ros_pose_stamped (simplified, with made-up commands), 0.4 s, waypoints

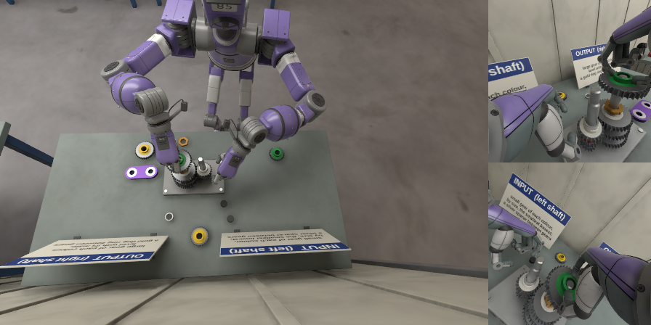R 631 -106 202, -1 4 -100, 96 26 0, 17, tips 17 24 107, 18 68 108, 6 44 63, -10 42 56. L 627 16 138, -6 -49 -87, -99 12 0, 27, tips 16 -18 107, 16 -76 107, 7 -43 74, -10 -40 66. Base. Camera 892 99 944, -35 2 -93, -9 99 6
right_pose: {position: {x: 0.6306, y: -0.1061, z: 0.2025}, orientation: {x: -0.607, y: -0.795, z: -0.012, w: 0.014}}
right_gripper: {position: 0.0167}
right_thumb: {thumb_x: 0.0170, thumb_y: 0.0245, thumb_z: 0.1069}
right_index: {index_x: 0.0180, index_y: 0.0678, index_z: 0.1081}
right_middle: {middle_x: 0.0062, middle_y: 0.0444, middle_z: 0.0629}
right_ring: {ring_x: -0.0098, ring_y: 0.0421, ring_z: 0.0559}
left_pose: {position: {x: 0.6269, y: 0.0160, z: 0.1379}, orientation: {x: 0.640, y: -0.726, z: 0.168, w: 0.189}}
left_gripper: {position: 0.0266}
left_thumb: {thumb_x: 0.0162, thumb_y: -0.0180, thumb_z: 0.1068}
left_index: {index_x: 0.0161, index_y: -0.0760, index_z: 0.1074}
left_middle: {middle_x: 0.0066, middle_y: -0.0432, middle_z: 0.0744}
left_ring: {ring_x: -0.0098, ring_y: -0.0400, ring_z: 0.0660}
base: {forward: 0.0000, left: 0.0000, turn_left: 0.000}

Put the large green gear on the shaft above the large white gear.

right_pose: {position: {x: 0.6299, y: -0.1056, z: 0.1795}, orientation: {x: -0.608, y: -0.794, z: -0.011, w: 0.014}}
right_gripper: {position: 0.0014}
right_thumb: {thumb_x: 0.0177, thumb_y: 0.0383, thumb_z: 0.1009}
right_index: {index_x: 0.0202, index_y: 0.0532, index_z: 0.1009}
right_middle: {middle_x: 0.0063, middle_y: 0.0444, middle_z: 0.0628}
right_ring: {ring_x: -0.0098, ring_y: 0.0413, ring_z: 0.0564}
left_pose: {position: {x: 0.6266, y: 0.0160, z: 0.1381}, orientation: {x: 0.640, y: -0.726, z: 0.168, w: 0.189}}
left_thumb: {thumb_x: 0.0160, thumb_y: -0.0177, thumb_z: 0.1069}
left_index: {index_x: 0.0161, index_y: -0.0756, index_z: 0.1073}
left_middle: {middle_x: 0.0066, middle_y: -0.0432, middle_z: 0.0745}
left_ring: {ring_x: -0.0098, ring_y: -0.0400, ring_z: 0.0658}
